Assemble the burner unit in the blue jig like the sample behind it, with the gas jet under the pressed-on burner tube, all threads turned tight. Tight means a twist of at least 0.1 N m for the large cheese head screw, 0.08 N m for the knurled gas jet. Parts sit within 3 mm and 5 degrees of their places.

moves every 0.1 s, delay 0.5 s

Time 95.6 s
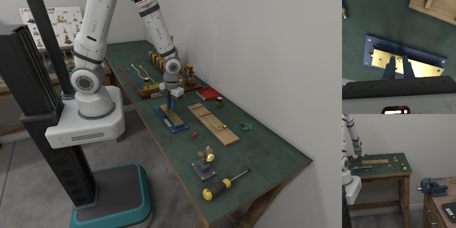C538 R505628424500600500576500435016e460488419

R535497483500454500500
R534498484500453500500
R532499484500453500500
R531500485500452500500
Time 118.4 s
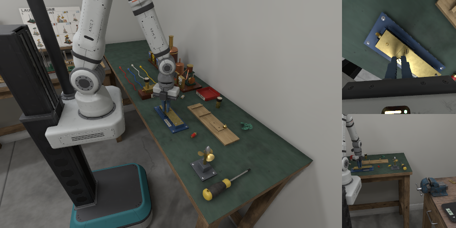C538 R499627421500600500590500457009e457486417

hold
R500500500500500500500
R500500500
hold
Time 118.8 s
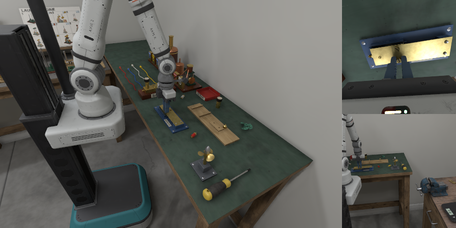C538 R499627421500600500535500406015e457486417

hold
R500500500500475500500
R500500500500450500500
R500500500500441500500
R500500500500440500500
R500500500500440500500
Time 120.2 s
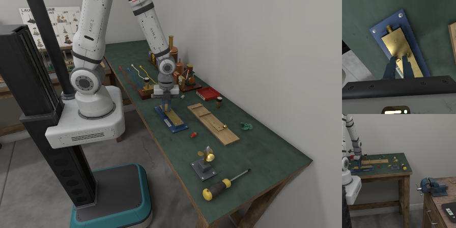C538 R499627421500600500598500519014e456486417

R500500500500439500500
R500500500500439500500
R500500500500440500500
R500500500500440501500
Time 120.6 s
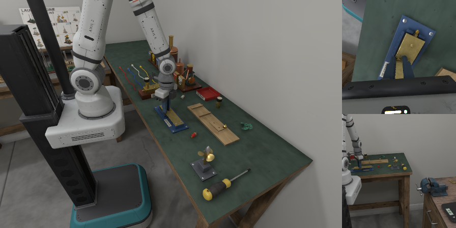C538 R499627421500600500547500588014e457486417

R500500499500440501500
R500499500500440500500
R500499500500440500500
R500500500500440500500
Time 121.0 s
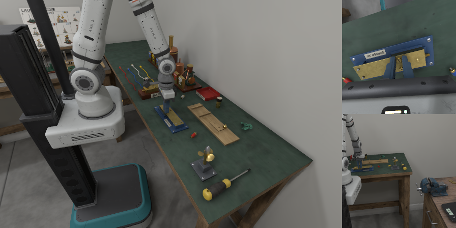C538 R499627421500600500461500592014e457486417

R500500500500440500500
R500500500500440500500
R500500500501440500500
R500500500501440500500
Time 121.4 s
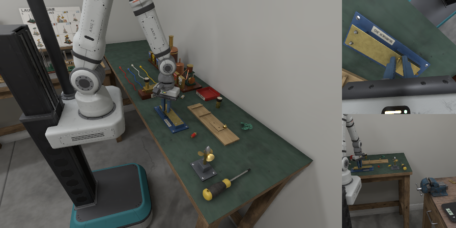C538 R499627421500600500404500527014e457486417

R500500500500443500486
R499499500500460500500
R500500500500480500500
R500500500500493500500
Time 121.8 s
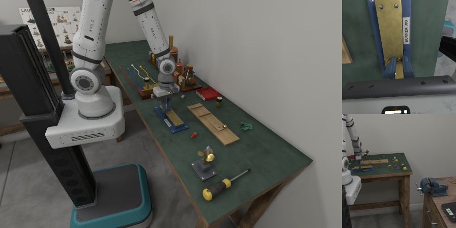C538 R499627421500600500418500443014e457486417

hold
hold
hold
hold
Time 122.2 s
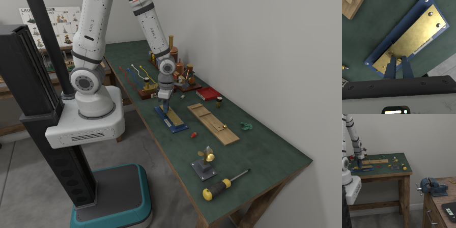C538 R499627421500600500482500402010e457486417

R500500500500525500500
R500500500500550500500
R500500500500559500500
R500500500500560500500
R500500500500560500500
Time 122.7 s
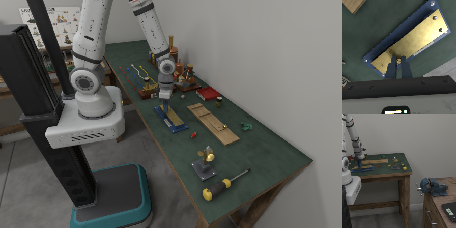C538 R499627421500600500488500401009e457486417

R500500500499560500500
R500500500499560500500
R500500500500560500500
R500500500500560500500
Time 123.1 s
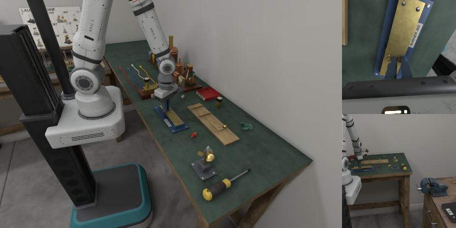C538 R499627421500600500428500431009e457486417

R500500500500560500500
R500500500500560500500
R500500500500560500500
R500500500500561500500
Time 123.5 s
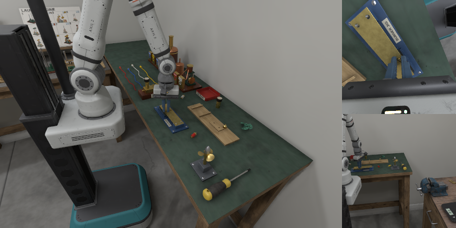C538 R499627421500600500401500513009e457486417

R500500500500561500500
R500500500500560500500
R500500500500560500500
R500500500500560500500
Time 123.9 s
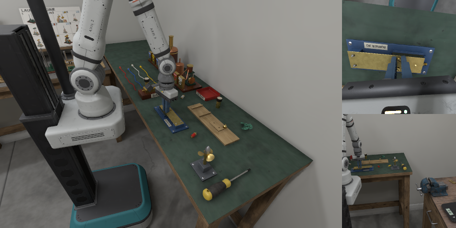C538 R499627421500600500448500585009e457486417

R500500500500560500500
R500500500500560500500
R500500500500560500500
R500500500500560500500
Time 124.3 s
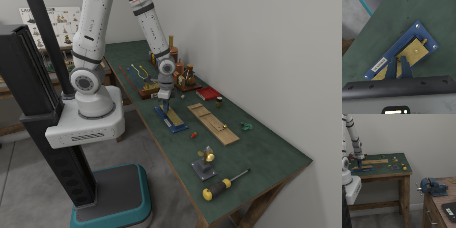C538 R499627421500600500534500594009e457486417

R500500500500560500500
R500500500500560500500
R500500500500560500500
R500500500500561501500
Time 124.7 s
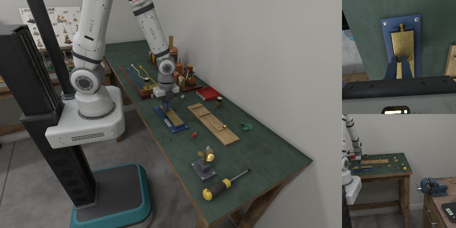C538 R499627421500600500594500533009e457486417

R500500500500557501510
R500500500500539500505
R500500500500520500500
R500500500500508500500
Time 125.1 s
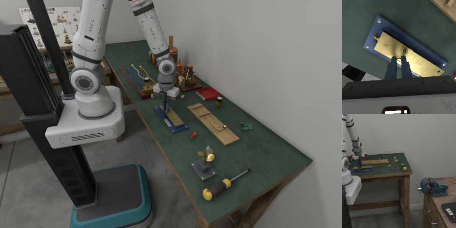C538 R499627421500600500585500448009e457486417

hold
hold
hold
hold
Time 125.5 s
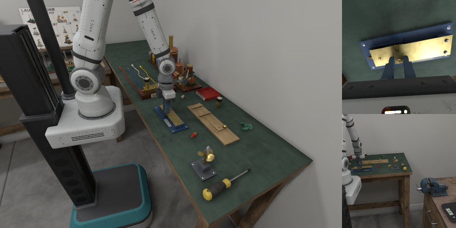C538 R499627421500600500533500405015e457486417

R500500500500475500500
R500500500500450500500
R500500500500440500500
R500500500500440500500
R500500500500440500500
R500500500500440500500
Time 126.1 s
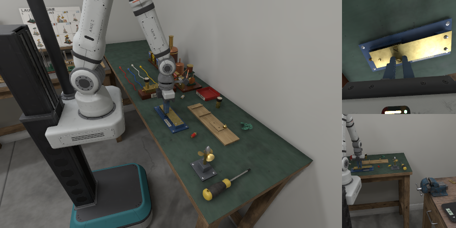C538 R499627421500600500529500404014e457486417

R500500500500440500500
R500500500500440500500
R500500500500440501500
R500500500500440501500
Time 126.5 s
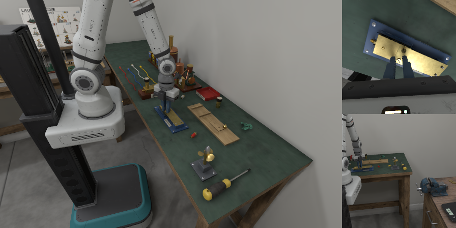C538 R499628421500600500589500454014e457486417

R500500500500440500500
R499500500500440500500
R499500500500439500500
R500500500500439500500
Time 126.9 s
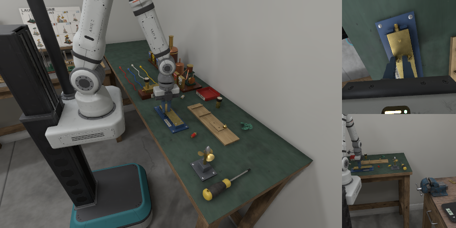C538 R499627421500600500592500540014e457486417

R500500500500440500500
R500500500500440501500
R500500500500440501500
R500500500500440500500
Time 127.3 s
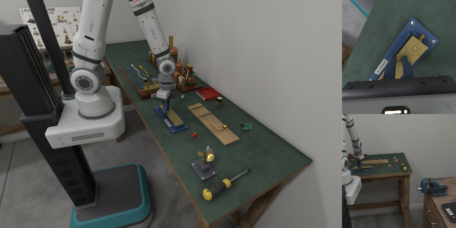C538 R499628421500600500527500596014e457486417

R500500500500440500500
R500500500500440500500
R500500500500440500500
R500500500500440500500
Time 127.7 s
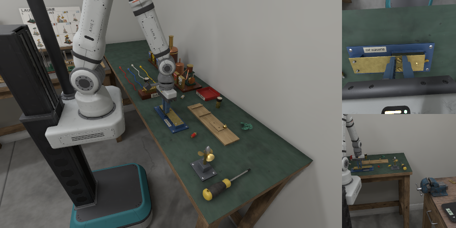C538 R499628421500600500441500581014e457486417

R500500500500439500500
R500500500501439500500
R500500500501440500500
R500500500500444500486
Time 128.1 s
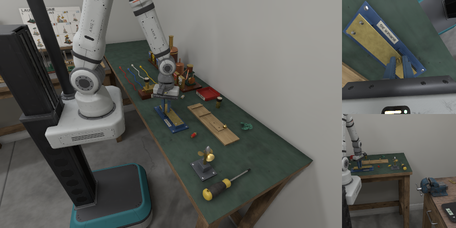C538 R499627421500600500400500506014e457486417

R500500500500461500500
R500500500500480500500
R500500500500493500500
R500500500500498500500
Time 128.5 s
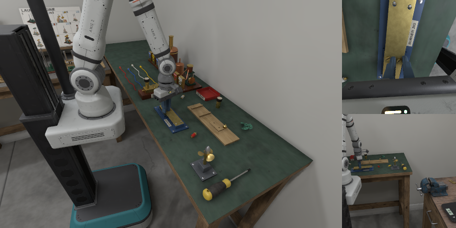C538 R499628421500600500433500425014e457486417

hold
hold
hold
hold
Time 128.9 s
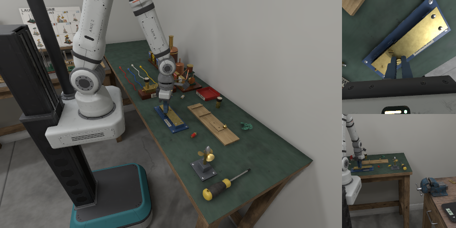C538 R499627421500600500486500401010e457486417

R500500500500525500500
R500500500500550500500
R500500500500559500500
R500500500500560500500
R500500500500560500500
R500500500500560500500
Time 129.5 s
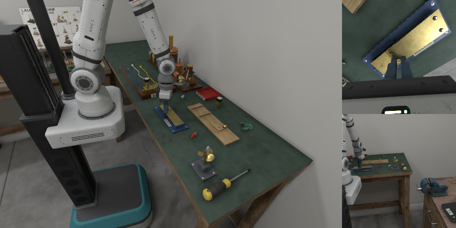C538 R499627421500600500488500401009e457486417

R500500500500560500500
R500500500500561500500
R500500500500561500500
R500500500500560500500
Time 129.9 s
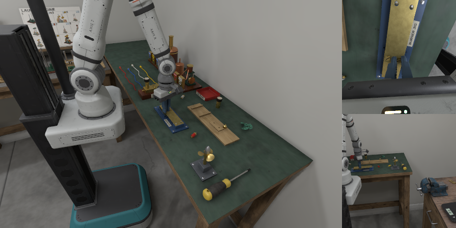C538 R499628421500600500420500439009e457486417

R500500500500560500500
R500500500500560500500
R500500500500560500500
R500500500500561500500
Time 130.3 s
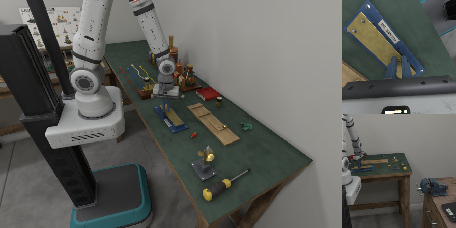C538 R499628421500600500403500524009e457486417

R500500500500561500500
R500500500500560500500
R500500500500560500500
R500500500500560500500
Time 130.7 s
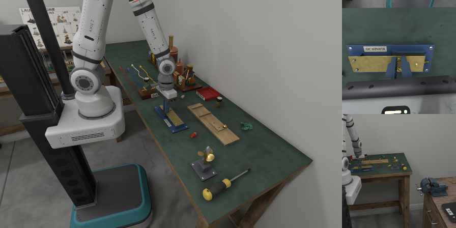C538 R499628421500600500457500590009e457486417

R500500500500560500500
R500500500500561500500
R500500500500561500500
R500500500500560500500
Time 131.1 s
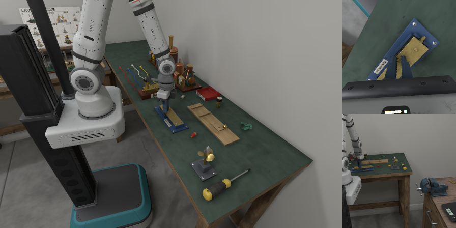C538 R499628421500600500544500590009e457486417

R500500500500560500500
R500500500500560500500
R500500500500560500500
R500500500500557500510
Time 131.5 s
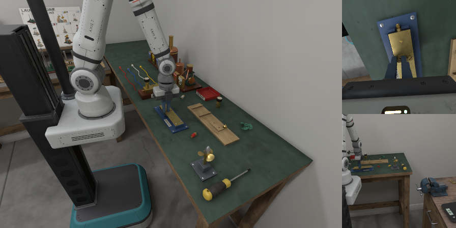C538 R499628421500600500597500522009e457486417

R500500500500540500505
R500500500500520500500
R500500500500507500500
R500500500500502500500
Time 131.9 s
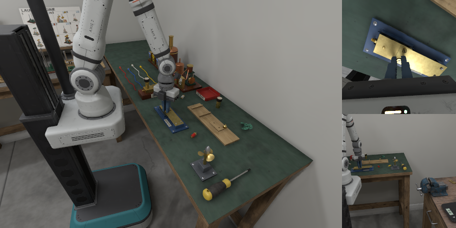C538 R499628421500600500579500438009e457486417

hold
hold
hold
hold
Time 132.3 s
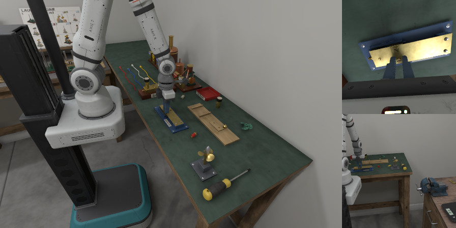C538 R499628421500600500531500405014e457486417

R500500500500477500500
R500500500500454500500
R500500500500445500500
R500500500500445500500
R500500500500444500500
R500500500500444500500
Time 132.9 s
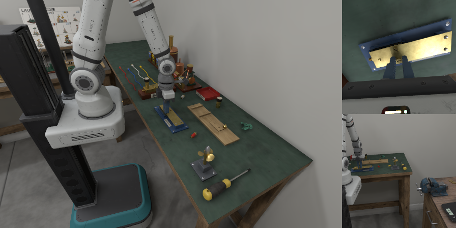C538 R499628421500600500529500404014e457486417

R500500500500444501500
R500500500500445501500
R500500500500445500500
R499500500500444500500
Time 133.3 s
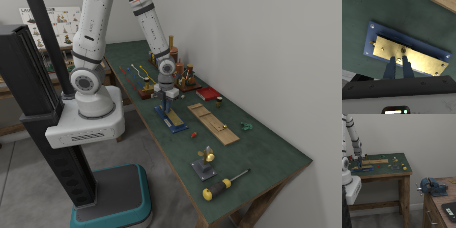C538 R499628421500600500586500449014e457486417

R500500500500444500500
R500500500500444500500
R500500500500444500500
R499500500500445501500
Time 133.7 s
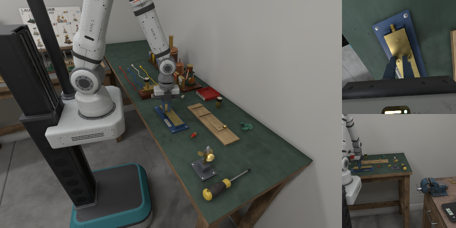C538 R499627421499600500596501528014e457486417

R500500500500445501500
R500501500500444500500
R500501500500444500500
R499501500500444500500
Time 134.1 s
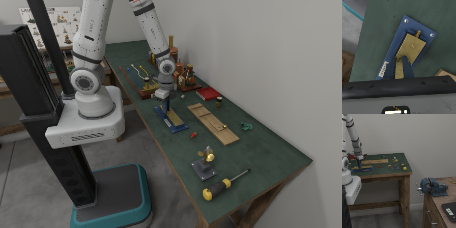C538 R499628421500600500544500590014e457486417

R499501499500444500500
R499501499500445500500
R499501499500445501500
R500501499500447500485
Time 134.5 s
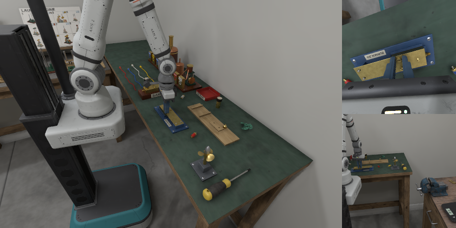C538 R499628421500600500464500593014e457486417

R501501500500463500500
R501501501500481500500
R500501501500493500500
hold
